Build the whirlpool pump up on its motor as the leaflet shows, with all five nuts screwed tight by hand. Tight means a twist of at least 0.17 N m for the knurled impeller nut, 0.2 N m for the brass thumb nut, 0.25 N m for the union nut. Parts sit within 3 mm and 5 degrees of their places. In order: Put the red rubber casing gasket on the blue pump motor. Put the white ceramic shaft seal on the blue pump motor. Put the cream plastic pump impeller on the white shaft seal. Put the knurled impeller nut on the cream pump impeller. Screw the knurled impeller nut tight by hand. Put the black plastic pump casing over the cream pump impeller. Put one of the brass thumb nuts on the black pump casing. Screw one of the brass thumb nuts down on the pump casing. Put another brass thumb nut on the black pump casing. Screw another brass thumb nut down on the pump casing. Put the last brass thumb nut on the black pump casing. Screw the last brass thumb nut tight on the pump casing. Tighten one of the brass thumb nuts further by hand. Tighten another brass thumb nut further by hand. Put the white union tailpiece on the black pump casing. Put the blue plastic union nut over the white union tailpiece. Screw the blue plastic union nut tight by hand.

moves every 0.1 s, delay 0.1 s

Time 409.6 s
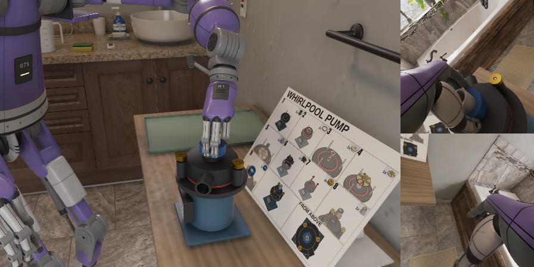C527 R429592351500600500589500455096t515488623i521606624m504606625r487607622e354587389 L508593424500600500513500599053t515488625i524419626m506420626r490457556e492522515

L501501500500480500500t500501500i500498500m500498500e500479501
L500500500500475500500t500502500i500498500m500498500
L499499500500474500500t500503500i500497500m500497500e499466491
L498500500500473500500t500503500m500497500
L499500500500472501500t500502500r500501503
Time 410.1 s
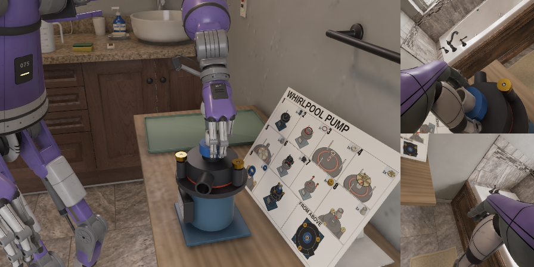C527 R429592351500600500589500455096t515488623i521606624m504606625r487607622e354586389 L508593425500600501477500597060t515491625i524416626m506416626r490457556e492512513

L500500500500471500500r500502506
L501500500500471500500r500503507
L501500500499465500500r500502506e501511492
L500500500500453500500t500499500
L500500499500445499500r500500502e499510467
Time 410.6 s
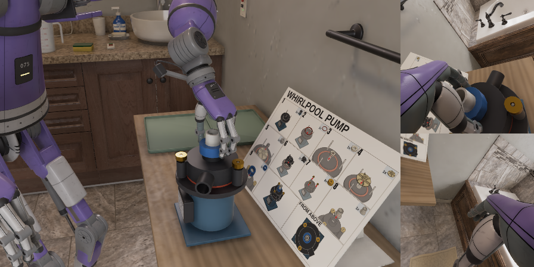C527 R429592351500600500589500455096t515488623i521606624m504606625r487607622e354587389 L508593425499600500428499569062t515492625i524415626m506415626r490460564e492512512

L500500499500441499500
L500500499500441499500r500500501e494510452
L499501500501441500500
L499500500501441500500e488514452
L499500501501441501500
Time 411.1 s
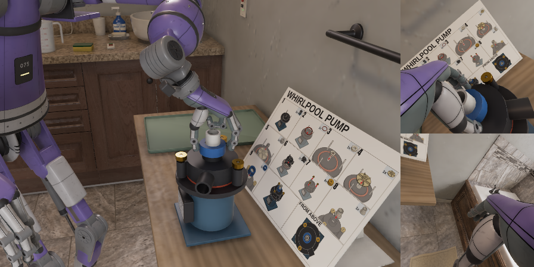C527 R429592351500600500589500455096t515488623i521606624m504606625r487607622e354587389 L509593425500600499403500475062t515492625i524415626m506415626r490460566e490518492

L499501500501441501500
L499501500501440501500e479518459
L498501500501454500500t500501500i500505500m500505500
L498500500500475500500t500501500
Li500505500m500505500
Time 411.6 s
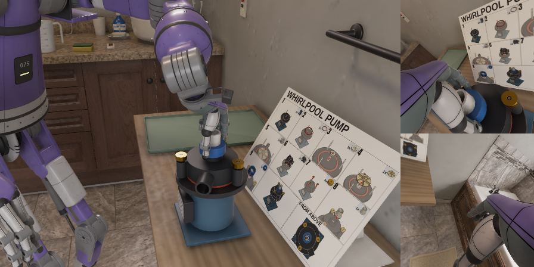C527 R429592351500600500589500455096t515488623i521606624m504606625r487607622e354586389 L508593425500600500462500407060t515492625i524418626m506418626r490460566e482527472

L500500501500501500500t500495500i500501500m500502499
L500500500500514500500t501486499i499504499m500505498r500499498
L501500499500534500500t501476497i499509499m500509498r500500497
L501500500500550500500t501474495i499512498m500512497r500500497e517483531
L501500500500557500500t501478497i499511499m500510498r500500497
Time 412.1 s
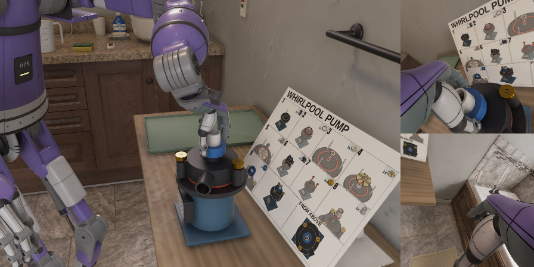C527 R429592351500600500589500455096t515488623i521606624m504606625r487607622e354586389 L508593425500600500438500422052t515488624i524420625m506421625r490460564e484526475

L501500500500559500500t502479497i499512499m500512498r500500497
L501500500500560500500t501483498i499509499m500509498r500500497e514482546
L501500500500559500500t501485498i500507499m500507498r500499497
L500500500500559500500t500488499i500506499m500506499r500499497e508486548
L500500500499559501500t499489499i500505499m500505499
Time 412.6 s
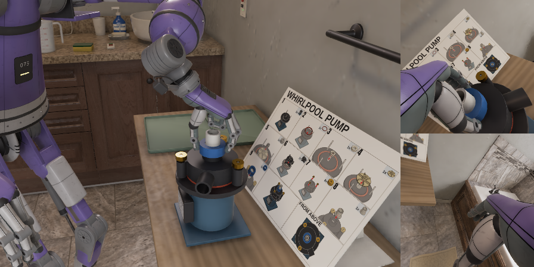C527 R429592351500600500589500455096t515488623i521606624m504606625r487607622e354586389 L508593425500600501401500513052t515489624i524421625m506422625r490459559e491517495

L500500500499560501500t499490500r500499498e502489542
L500500500499553501500t499491499i499505500
L499500500499541500500r500499499e499485514
L499500500500532500500t499490499i499507500m500507499r500499499
L499500501500528501500t500489499e498480494
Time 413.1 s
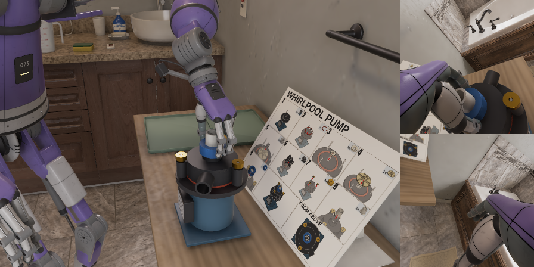C527 R429592351500600500589500455096t515488623i521606624m504606625r487607622e354586389 L508594424500600500448500585053t515488624i524420625m506420625r490458556e492511512

L500500501500527501500t500490499
L501500500500525500500e501505500
L501500500500523500500
L501500500500523501500e503539513
L501500500500523500500
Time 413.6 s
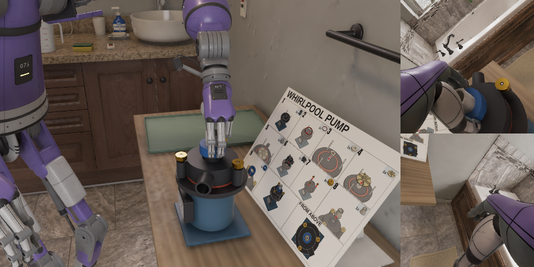C527 R429592351500600500589500455096t515488623i521606624m504606625r487607622e354587389 L508593424500600500490500599053t515488624i524420626m506421625r490457556e492510512

L500500501500520500500t500494500i500504500m500504500e500532505
L500500501500512500500t500498500i500501500m500501500
L500500501500501500500t499500500i500499500m500499500
L501500500500489500500t500501500i500499500m500499500e500485500
L501500500500480500500t500502500i500498500m500498500
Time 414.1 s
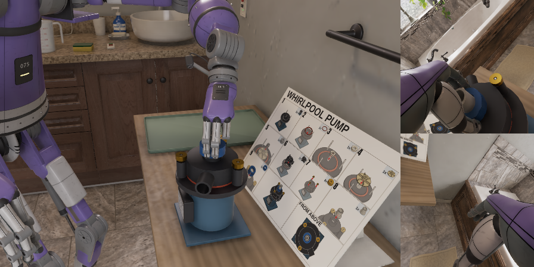C527 R429592351500600500589500455096t515488623i521606624m504606625r487607622e354587389 L508593424500600500509500600055t514489624i524419626m506419626r490457556e492522515

L500500500500476500500t500503500i500498500m500498500
L499500500500475500500t500504500i500496500m500497500e498465490
L499500500500475500500t500502500i500498500
L499499500500475500500i500498500m500498500r500501502
L499501500500473501500t500499500r500501505
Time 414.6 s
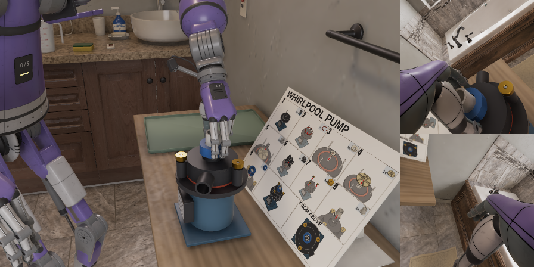C527 R429592351500600500589500455096t515488623i521606624m504606625r487607622e354586389 L508594425500600501468500595063t514493624i524415626m506416626r490457556e491508512

L501499500500473500500r500501505
L501500500500470500500r500501505e501511496
L501500499500459500500r500501505
L500500499500448500500t501500500r500501504e500510472
L500500499500442499500r500501503
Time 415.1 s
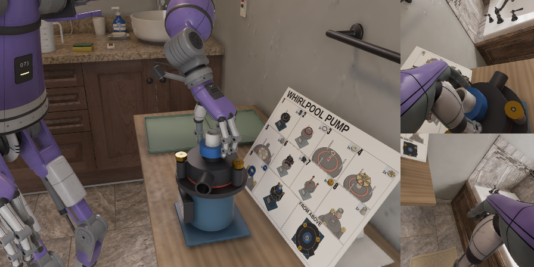C527 R429592351500600500589500455096t515488623i521606624m504606625r487607622e354586389 L508594425499600500421499561062t514492624i524414626m506415626r490459564e492512510

L500499499500441499500e495510454
L499501500501442500500
L499501501501441500500e489513452
L499501501501441500500
L499500500501441500500
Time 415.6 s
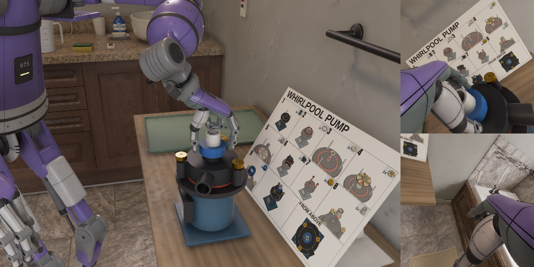C527 R429592351500600500589500455096t515488623i521606624m504606625r487607622e354586389 L509593425500600499407500462063t515492624i524414626m506415626r490460566e489519489

L499500500501442501500e481518460
L498501500501447501500t500496500i500502499m500504499
L499500500500468500500t500495500i500503499m500505499
L499501500500487500500t500495500i500504500m500505500
Lt499500500i500501500m500500501
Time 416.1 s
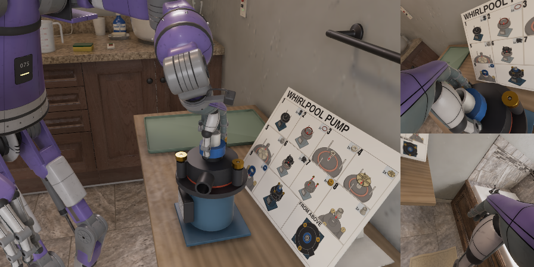C527 R429592351500600500589500455096t515488623i521606624m504606625r487607622e354586389 L508593425500600500463500407057t515490624i524417625m506419625r490460566e481527471

L500500500500506500500t501489499i499505500m500504499r500500499
L500500500500526500500t501477497i499510499m500510497r500500497
L501500500500545500500t502471495i499513499m500513497e516484528
L501500501500556500500t501476496i499510499m500511498r500500497
L501500501500558500500t501478497i499511499m500512498r500500497e517479540
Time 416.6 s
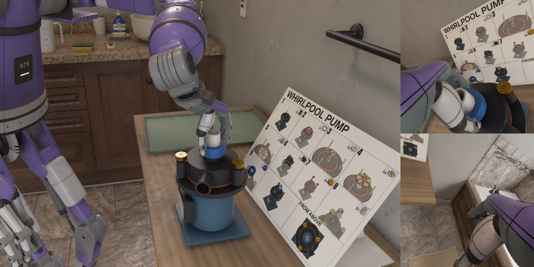C527 R429592351500600500589500455096t515488623i521606624m504606625r487607622e354587389 L508593424500600500428500430052t515487624i523421625m506420625r490460563e485524476

L501500501500559500500t500481497i500508499m500509498
L501500501500558500500t500483498i500507500m500507499r500499497e512484545
L501500500500559500500t499486499i500505500m500506499r500499497
L500501500500558500500t499488499i499504500m500505499e506489546
L500501500500559500500t499489499r500499498
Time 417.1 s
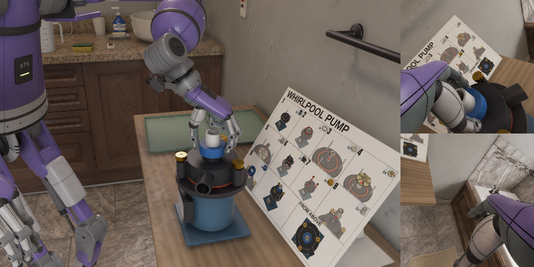C527 R429592351500600500589500455096t515488623i521606624m504606625r487607622e354587389 L508594424500600501403500525052t516488625i524421626m506421625r490459558e491516498

L500501501499557501500t499490499i500503499m500505499r500499498e501488535
L501501501499546501500
L500501501499535501500i500505499r500499499
L500501500500528500500t498489499m500507499e497480496
L500501500500527501500i499506500
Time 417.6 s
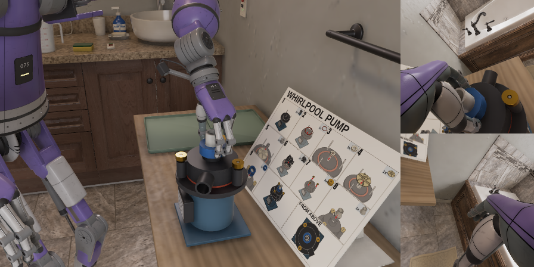C527 R429592351500600500589500455096t515488623i521606624m504606625r487607622e354587389 L508594425500600500452500588053t515487624i524420625m506419625r490458556e492510512

L501500500500525500500t500489499e498488494
L502500500499522500500
L502500500500522500500e504533516
L501500500500522500500
L501501500500522500500e501539511
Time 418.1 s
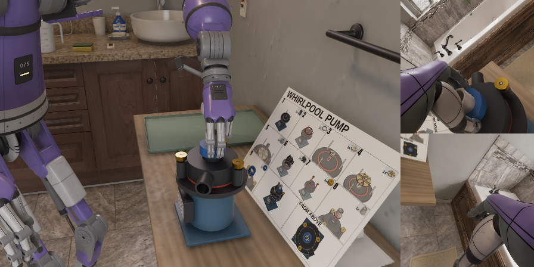C527 R429592351500600500589500455096t515488623i521606624m504606625r487607622e354587389 L508594424500600501492499600053t515488624i524420625m506420625r490457556e492510512

L501500500500519500500
hold
L501500500500504500500
Lt498489499m500506499
hold
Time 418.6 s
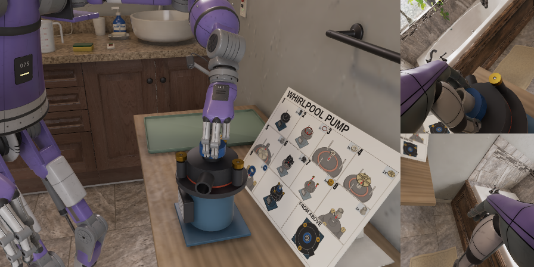C527 R429592351500600500589500455096t515488623i521606624m504606625r487607622e354586389 L508594424500600500513500599053t516488624i524420625m506420626r490457556e492521514

hold
Lt499494500i500503500m500504500
L501500500500498500500t500499500i500501500m500501500
L501501500500490500500t500501500i500499500m500499500
L501501500500482500500t500501500i500498500m500498500e500480500
L500500500500478500500t500502500i500498500m500498500
L499499500500477500500t500503500i500498500m500497500e498464490
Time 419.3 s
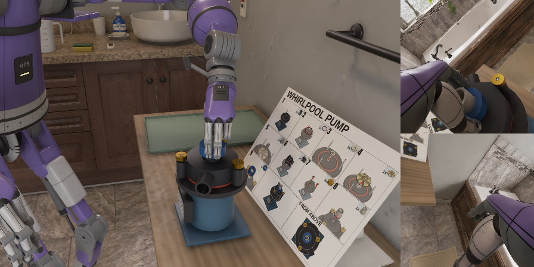C527 R429592351500600500589500455096t515488623i521606624m504606625r487607622e354586389 L508594424500600500500500600056t516489624i524418626m506418626r490457556e492518514

L499500500500477500500t500503500i500497500m500497500
L499500500500477500500t500501500r500501504
L499501500500476500500r500501505
L500500500500475500500r500501505
L501500500500474500500r500501505e502512501
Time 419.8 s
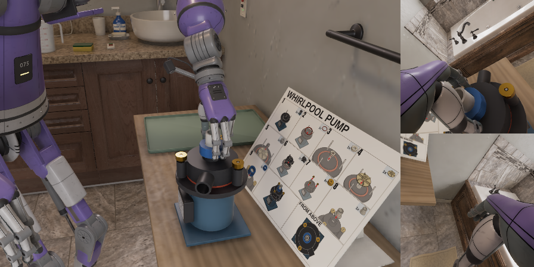C527 R429592351500600500589500455096t515488623i521606624m504606625r487607622e354586389 L508594425500600501461499592062t516492625i524415626m506415626r490458559e491506510

L501499500500469500500r500501505
L500500499500458500500e501511484
L500499499500447499500
L500500499500442499500e497510460
L500501500500440500500
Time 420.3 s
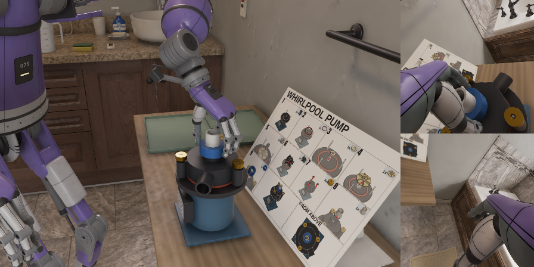C527 R429592351500600500589500455096t515488623i521606624m504606625r487607622e354587389 L509594425500600500413500549062t516492625i524415626m506415626r490459565e492512505

L500500500500441500500e491512453
L499501501501441500500t499500500
L499500500501441500500e486516455
L498501500501441501500t500499500
L498501500501440501500
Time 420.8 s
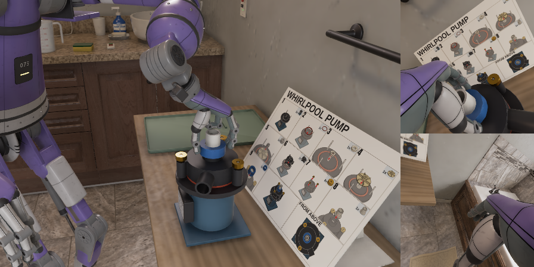C527 R429592351500600500589500455096t515488623i521606624m504606625r487607622e354586389 L509594425500600499413500450063t515492624i524415626m506415626r490459566e488520483

L498500500501450501500t500501500i500504500m500505500e482515467
L498501500501472500500t500501500i500505500
L500500500m500505500
L500501501500500500500t500496500i500501500m500501499
L500500500500510500500t501487499i499504499m500505498r500500499
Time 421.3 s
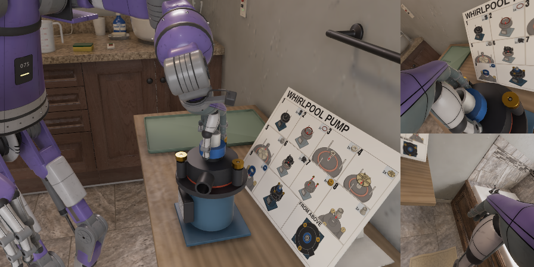C527 R429592351500600500589500455096t515488623i521606624m504606625r487607622e354587389 L508594425500600500464500407058t515493624i524419626m506419626r490459566e481526470

L500500499500530500500t501477497i499509499m500510497r500500497
L501500500500548500500t501472495i499513498m500513497
L501499500499556500500t501478497i499511499m500512498r500500497e517479536
L501500500500559500500t501480497r500500497
L501500500500558500500t501483498i499508499m500509498e514481542
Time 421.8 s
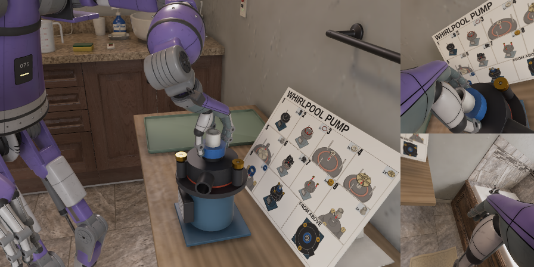C527 R429592351500600500589500455096t515488623i521606624m504606625r487607622e354587389 L508594425500600500419500442052t515488624i524421625m506421625r490459562e487521481

L500500500500558501500t500486499i500506500m501507499r500499497
L500500500500557501500t500488499i500505500m501506499e509487547
L500500500500559500500t499490499i500504499m501505499r500499497
L500500500499559500500t499491499i499504499e503490542
L499500500499554501500t499492499r500499498
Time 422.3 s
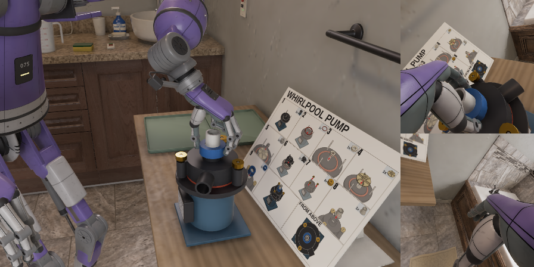C527 R429592351500600500589500455096t515488623i521606624m504606625r487607622e354587389 L508594424500600501408500539053t516489624i524421625m506421625r490458558e492513502

L500500500499540501500m500506499e499487516
L500500500500530501500t499491500i499506500m500508499
L500500500500525501500t500490500e497481495
L500501501500524501500
L501500501500522500500t500490499e498489494
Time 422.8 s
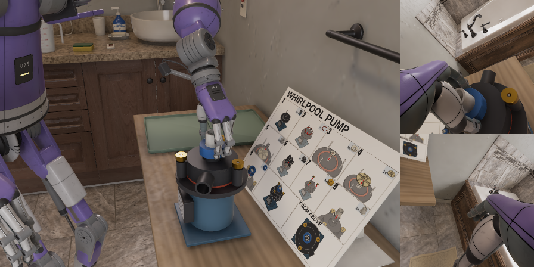C527 R429592351500600500589500455096t515488623i521606624m504606625r487607622e354586389 L508594424500600501456500590053t515488625i524420625m506420625r490457556e491506510

L501500500500521500500
L501500500500520500500e504527514
L501500500500520501500
L501500501500521501500e502539514
L500500501500521500500e501535508
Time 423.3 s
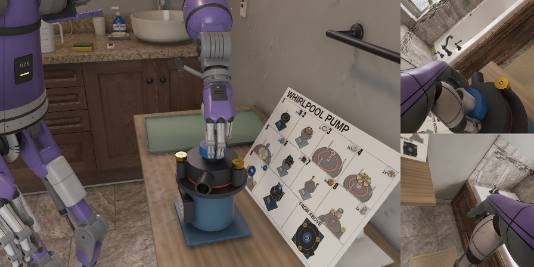C527 R429592351500600500589500455096t515488623i521606624m504606625r487607622e354586389 L508594424500600500492500600053t515488625i524421626m506421626r490457556e492512512

L500500501500515500500
L500500501500507500500t499491499m500507498
Li500505499m500506498
hold
Lt499492500m500506499
